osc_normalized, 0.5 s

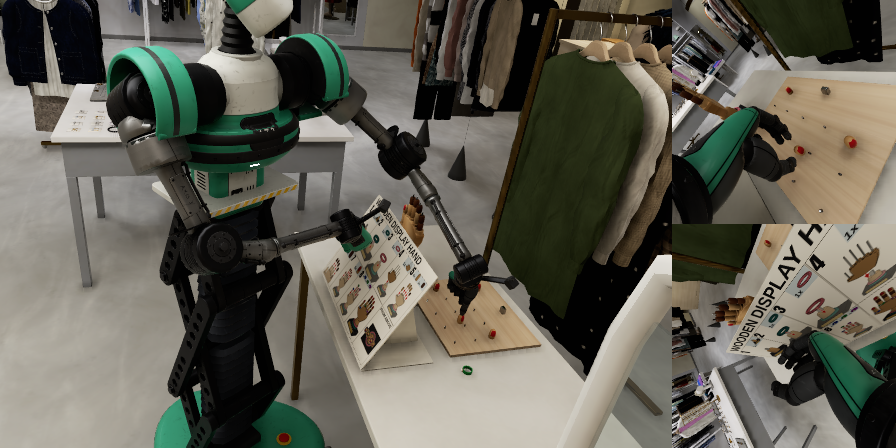R 117 305 248, -80 60 -8, 39 41 -83, 28, tips 15 25 124, 21 69 125, 4 68 125, -12 69 122, -28 71 109. L 410 450 75, -3 6 -100, 47 -88 -7, 28, tips 14 -26 124, 24 -68 126, 7 -68 125, -9 -40 66, -21 -40 59. Base. Camera 909 -697 937, -57 67 -48, 72 69 10

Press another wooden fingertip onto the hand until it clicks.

[0.000, 0.000, 0.000, 0.000, 0.000, 0.000, 0.41, 0.000, 0.000, 0.000, 0.000, 0.000, 0.000, 0.000, 0.000, 0.000, 0.000, 0.000, 0.000, 0.000, 0.000, 0.000, 0.001, 0.000, -0.022, 0.005, 0.003, 0.002, 0.43, 0.000, 0.000, 0.000, 0.000, 0.000, 0.000, 0.000, 0.000, 0.000, 0.000, 0.000, 0.000, 0.000, 0.000, 0.000, 0.000, 0.000, 0.000]
